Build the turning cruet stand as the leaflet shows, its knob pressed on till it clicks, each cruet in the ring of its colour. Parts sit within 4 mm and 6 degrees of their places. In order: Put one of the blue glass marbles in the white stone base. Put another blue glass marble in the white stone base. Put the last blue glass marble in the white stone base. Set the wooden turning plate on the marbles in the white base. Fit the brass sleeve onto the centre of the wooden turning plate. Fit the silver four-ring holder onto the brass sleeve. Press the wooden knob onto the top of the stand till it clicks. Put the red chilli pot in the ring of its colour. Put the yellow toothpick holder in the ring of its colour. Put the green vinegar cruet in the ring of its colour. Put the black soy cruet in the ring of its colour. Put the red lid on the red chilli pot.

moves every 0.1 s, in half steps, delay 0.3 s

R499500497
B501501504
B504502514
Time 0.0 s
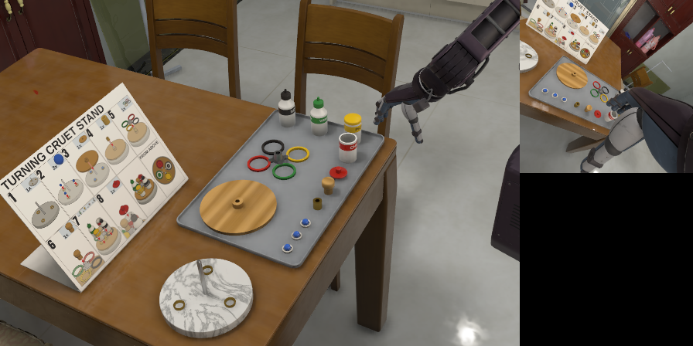C540 R550698510500600500431500572081t513490603i518589604m503590605r489590602l476588586e621635530

R498500499 B507505527
B511508541
B514510553
B517511563
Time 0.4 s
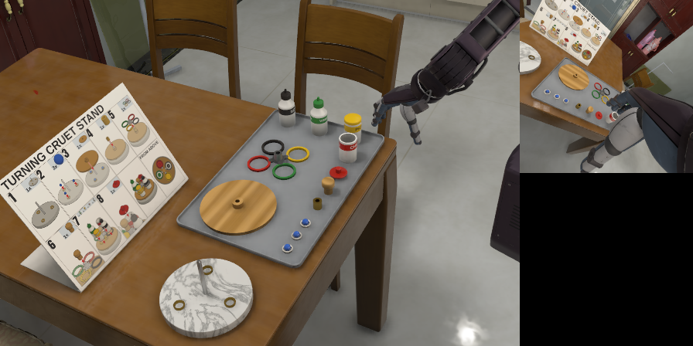C540 R548697508500600500429500571081t513490603i518589604m503590605r489590602l476588586e620635530

B518513569
B519514574
B520515576
B520515576
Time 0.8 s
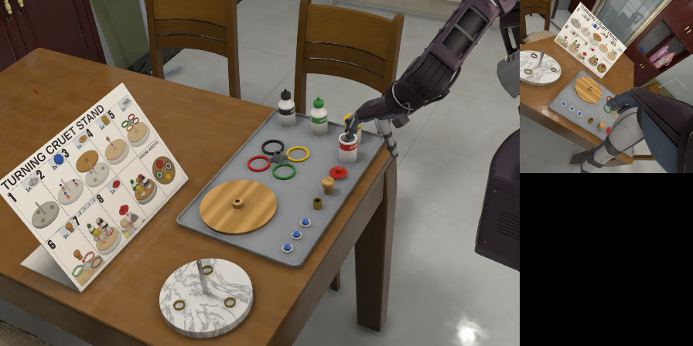C540 R533698497500600500419500558081t513490603i518589604m503590605r489590602l476588586e602635530

B519514572
B517512566
B515510557
B512508546
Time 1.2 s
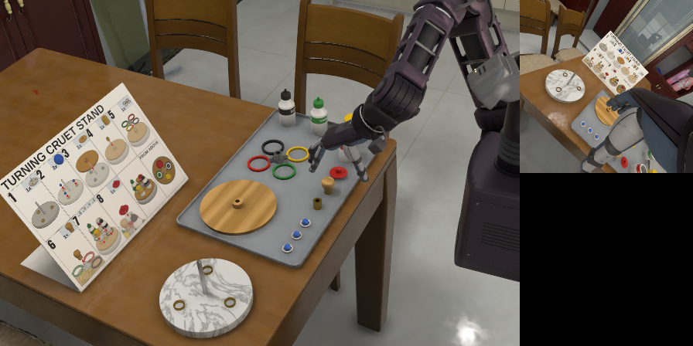C540 R516698478500600500408500539081t513490603i518589604m503590605r489590602l476588586e577635525

B509506534
B505504521
hold
hold
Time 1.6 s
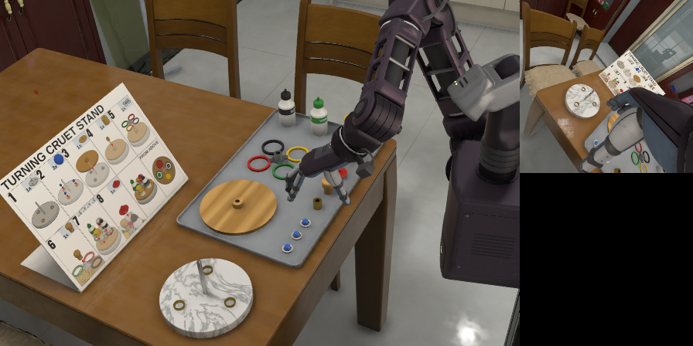C540 R507698462500600500403500523081t513490603i518589604m503590605r489590602l476588586e558635518

hold
hold
hold
hold
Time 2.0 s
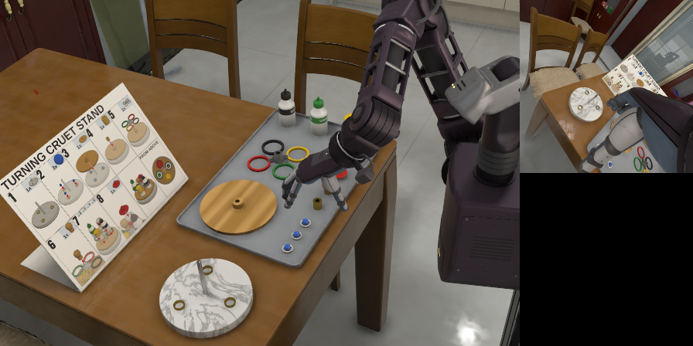C540 R507698460500600500402500521081t513490603i518589604m503590605r489590602l476588586e554635516

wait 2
Rm500498500
Ri498500500m500483498r500489501l500497502
Ri496500500m500460486r500467495l501480506
Ri496500500m501453466r501449473l505453495
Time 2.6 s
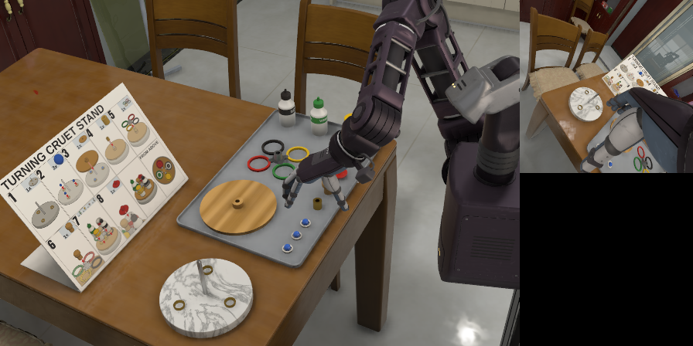C540 R507698460500600500402500521081t513490603i518589604m503590605r489590602l476588586e554635516

Rm502468462r502458459l506450470
Rm501488473r502481461l504470461
Rm501498489r501496482l501493473
Rl500501489
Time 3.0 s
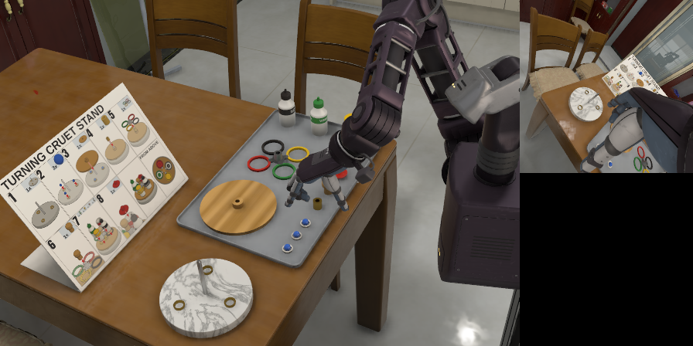C540 R507698460500600500402500521066t513490603i514589604m504549590r490553595l478562591e554635516

Rm500500499r500500498
R501502496498500499500r500500497l500500497
R507504492489504495500r500500498
R514510483475508486500r500500499e495506515
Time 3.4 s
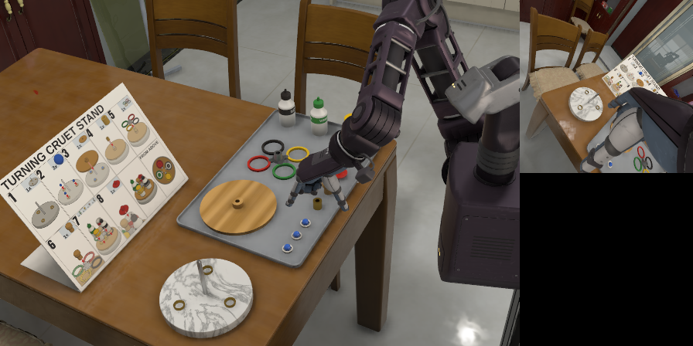C540 R507698460500600500402500521060t513489603i513588604m505537563r492533559l482533553e554635516

R524512472459514477500e492510525
R532510460443522469500e490514532
R537502449429530459500e486520544
R540488439414540448500e483528553
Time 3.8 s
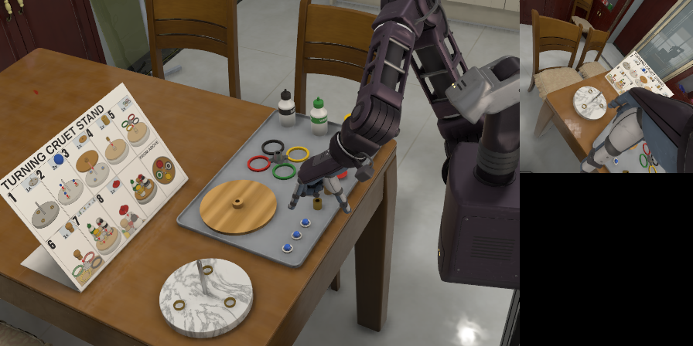C540 R508699458504600492403506523060t513489603i513588604m505537563r492533556l482533550e554636518

R537466436403552436500e483534562
R527440439394562423500e485542569
R507414452388572408500e486548573
R479394474382580396500e488556578
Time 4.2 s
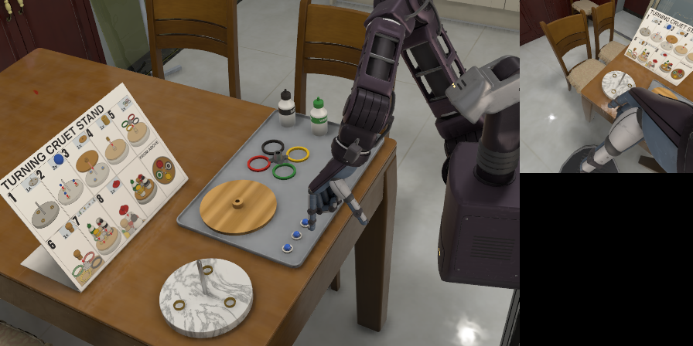C540 R516699447522581446415543530060t513489603i513588604m505537563r492534556l482533550e551640525

R445384508380588383500
R412390548379592372500
R386416588379592364500
R369454624379592359500
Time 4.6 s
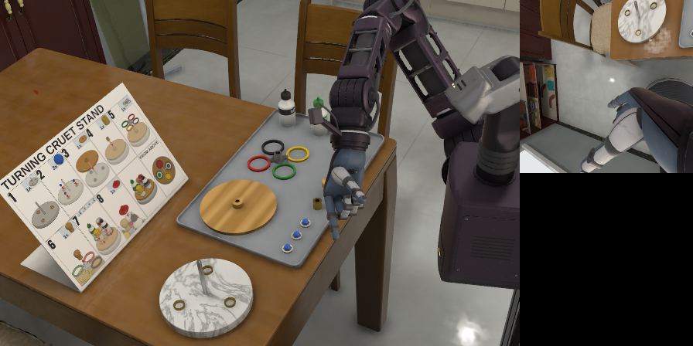C540 R517681436510508401469595504060t513489603i513588604m505537563r492534556l482533550e549648539

R367500655379592357500
R383550673385590359500e524576564
R410596679388590362500e530576560
R445632676395590368500
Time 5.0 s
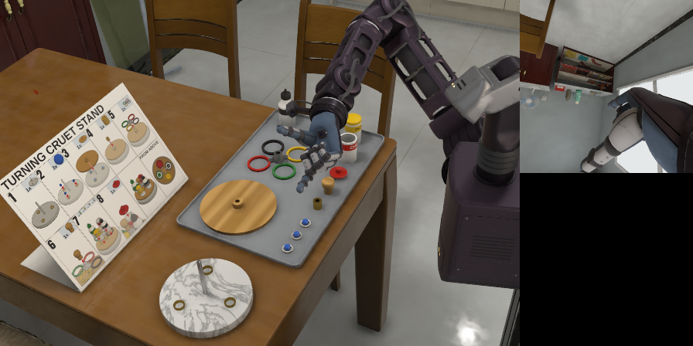C540 R494662453431461439529562427060t513489603i513588604m505537563r492534556l482533550e550662554

R484650658404590378500
R518656636416586388500e539556537
R546652613425582397500e539552531
R566638590439574407500e538548527
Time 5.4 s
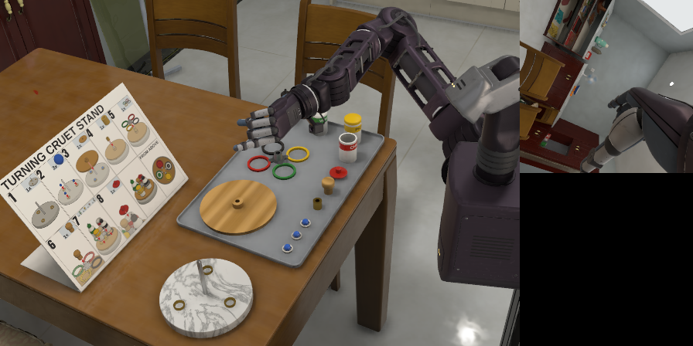C540 R474680490404527504488475404060t513489603i513588604m505537563r492534556l482533550e555676566

R575616568452566420500e534538519
R575594549463556432500
R568570532473544445500
R554548521482532459500
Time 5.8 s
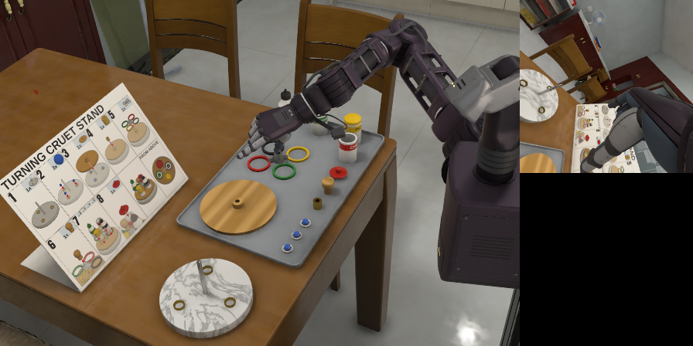C540 R483712514454588514421467448060t513489603i513588604m505537563r492534556l482533550e563687572

R534528511489520474500
R516512503
R504504499499502496500
R501500498
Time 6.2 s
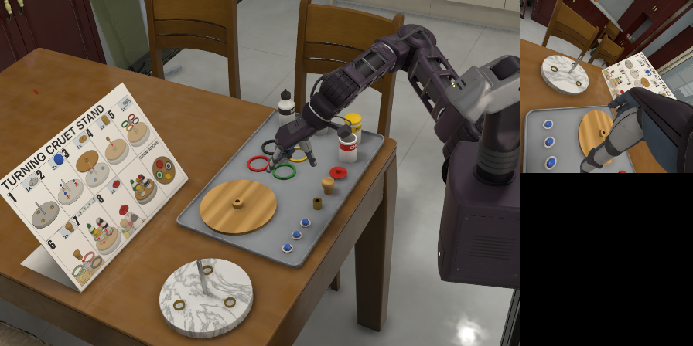C540 R497727522494600502402495481060t513489603i513588604m505537563r492534556l482533550e569691575

hold
hold
hold
hold
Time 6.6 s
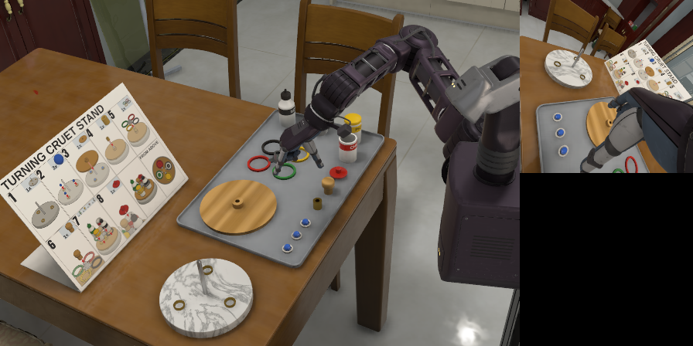C540 R500729523500600500401500486060t513489603i513588604m505537563r492534556l482533550e569692575

hold
R499498496
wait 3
R503522499500494500500t500507501i499494500
R503550499500488500500t500511498i499488494
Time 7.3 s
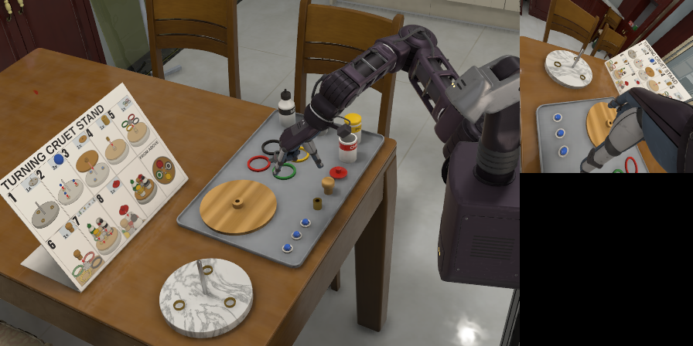C540 R499729522500600500401500485060t513489603i513588604m505537563r492534556l482533550e569691575

R501578498500482500500t500512494i500488491
R499596497500478500500t500512488i500489487
R501604498500476500500t500511489i501490492
R501600498500476500500t501511493i501489496
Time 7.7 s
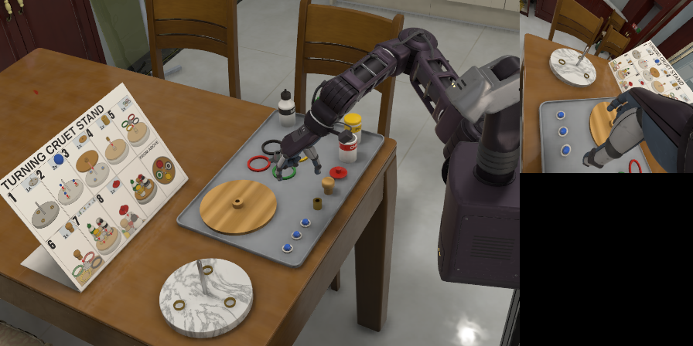C540 R500735522500600500402500480045t513499603i512577602m505537563r492534556l482533550e569694575

R503582499500480500500t501510497i501490499
R501558496499486502500t501510499i500495500
R501530498t501508499i501495500
R501510498t500500499i501497499r500500499
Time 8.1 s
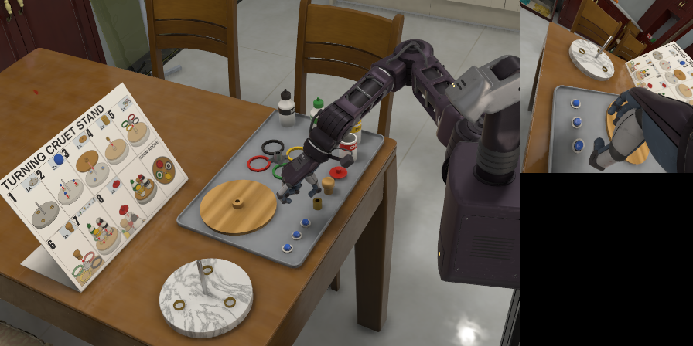C540 R500755522500600500406500465024t513513591i514563592m505537563r492534556l482533550e570701576

Rt500506497i502489495m500500498r500500498l500500499
Rt500501500i500498500m501500500r500500499l501500500
Rt500502501m500500501r500500501
R503496503t500504499i500496500m500499500r500501500
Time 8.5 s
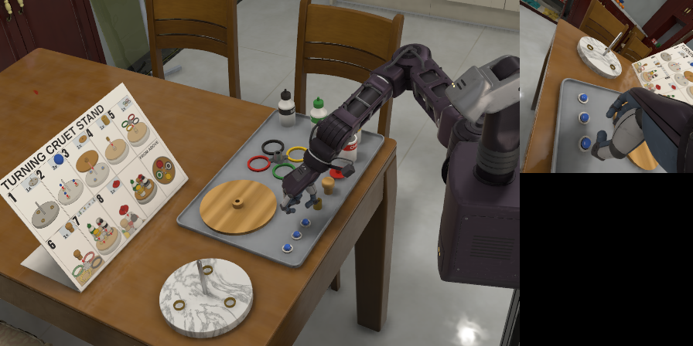C540 R500761522500600500408500461014t514520590i515557591m505537562r492534555l482533550e570704576

R509488511t500500501i499501501m499500500r500500501
R510490516503500499500i500502501
R509502511t500498501
R505510506
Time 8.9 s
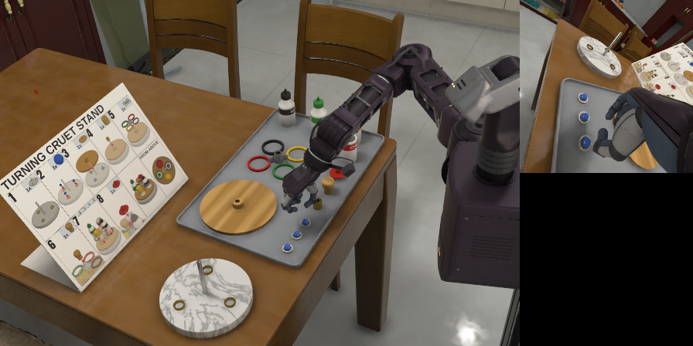C540 R500761523500600500408500461006t514525590i515552590m505536562r492534555l483533550e570704576

hold
hold
hold
R499524497
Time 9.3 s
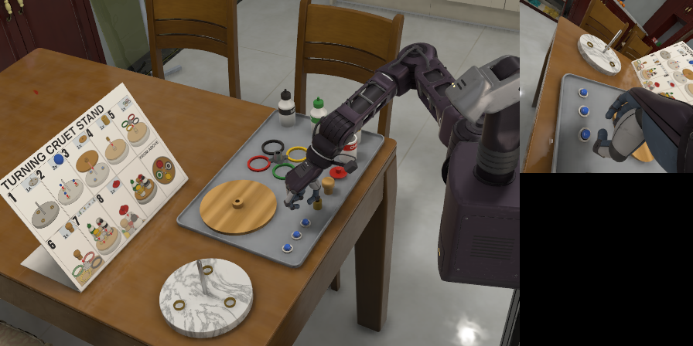C540 R501761525500600501408501461010t514523591i515555592m505537562r492533556l483533550e573704577

R498546499
R498562499
R501560498499500502500
R501548496e490514497
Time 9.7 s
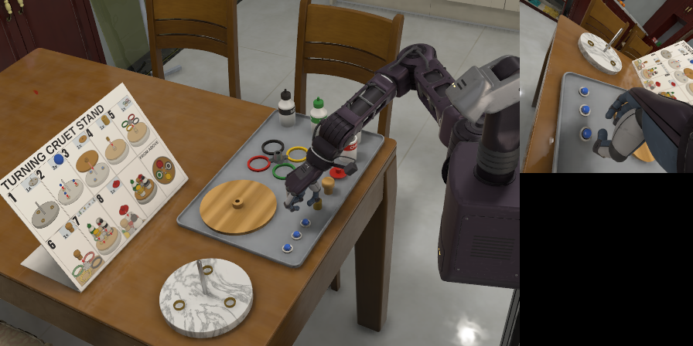C540 R501764525500600501408501461010t514523591i515555592m505537562r492533556l483533550e573705577

R501530498e492504498
R501514498e496502499
hold
hold
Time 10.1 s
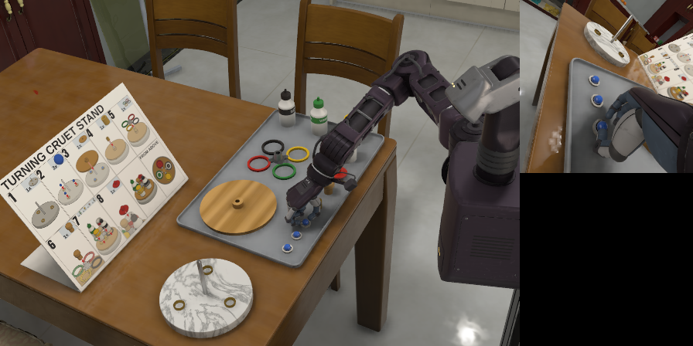C540 R501774525500600500408500461010t514523591i515555592m505537562r492533556l483533550e571709576

Rt501504501i500495500m501500500
hold
Ri501495500
Rt500499500i500498499
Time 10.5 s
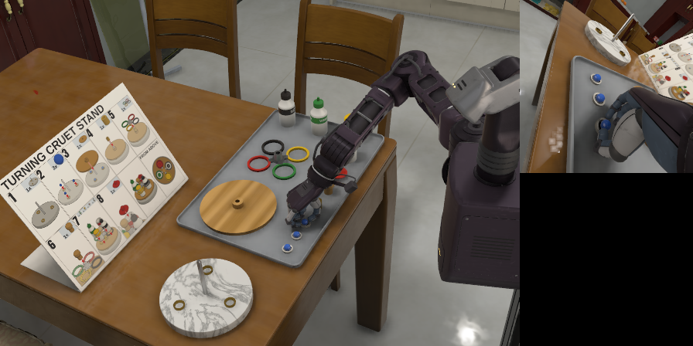C540 R501775525500600500408500461009t514524590i515555592m505537562r492533556l483533550e570709576

Rt500501499i500496497m500500499r500500498l500500499
Rm500500497l500500498
Ri501496498r500500497
Rm500500497l500500498
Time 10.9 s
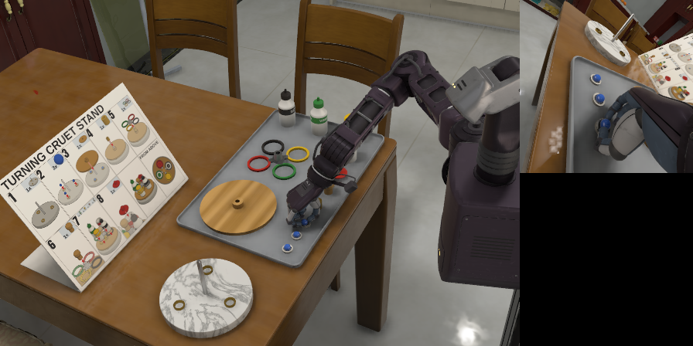C540 R501775525500600500408500461006t514526590i515552592m506537562r492533556l483533550e570709576

hold
Rm500500497r500500498l500500498
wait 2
R499482497
R494460492500498500500r500501499l500501499
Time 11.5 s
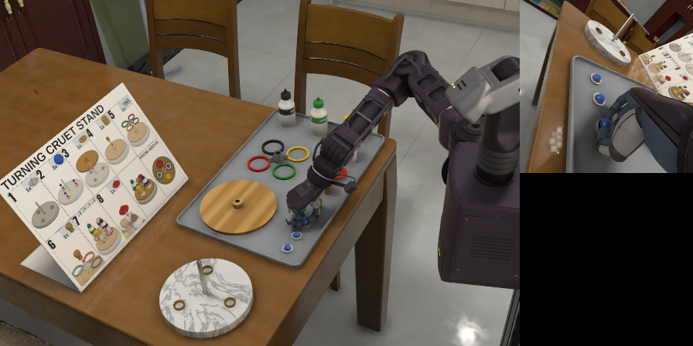C540 R501775525500600500408500461006t514526589i515552592m506537557r492533552l482533546e570709576

R482436471500492500500t500502500
R469424446502486501500
R452422424504484501500r500501499
R445430414503482503500t501503499
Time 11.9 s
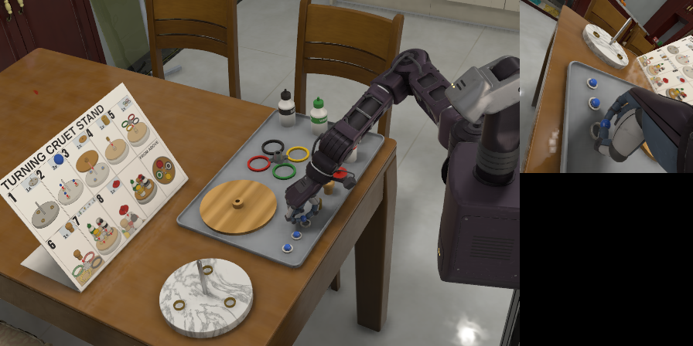C540 R500771524500600500408500460005t514526590i515551591m506537556r492534551l482533545e570708576

R442440411501482503500e406464458
R441444406501482503500e404460447
R440448404503482503500
R439452401503482503500
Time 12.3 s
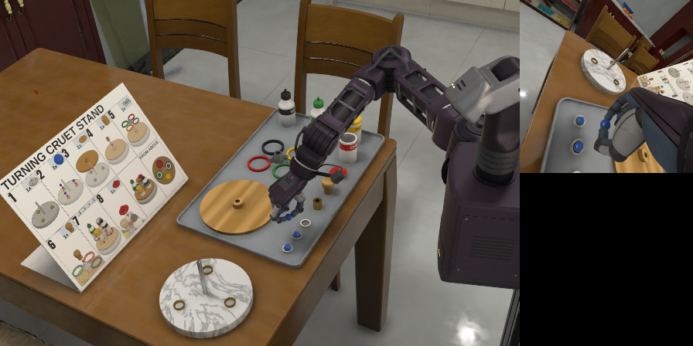C540 R491756510498600502414499450005t514526590i515551591m506537556r492535550l482534545e557702572

R438452403501482503500
R439456401501484503500
R439460401503484503500
R439466401503482503500e434480410
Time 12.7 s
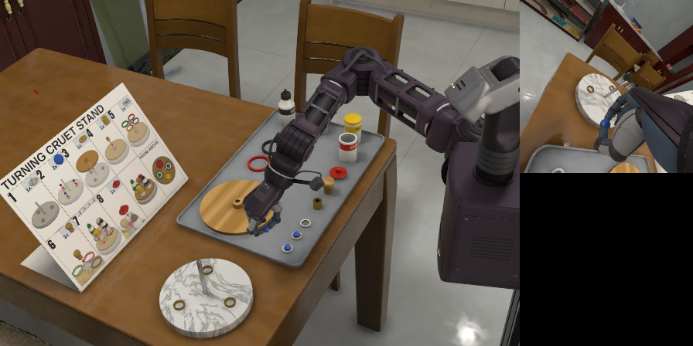C540 R479746491497600503421500439005t515526590i515551591m506537556r492535550l482534545e538695561

R441480406503482503500e442488411
R446496412501484503500
R463518438501490503500
R479532466501494503500
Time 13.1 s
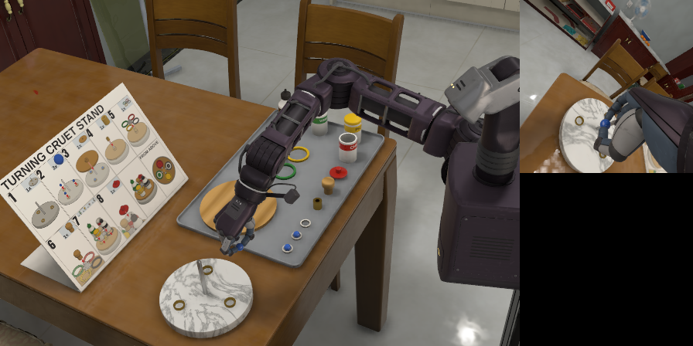C540 R466739472496600505428500430005t515526590i515551591m506537556r492535550l482534545e523691544

R495526490
R501512496499498502500
hold
hold
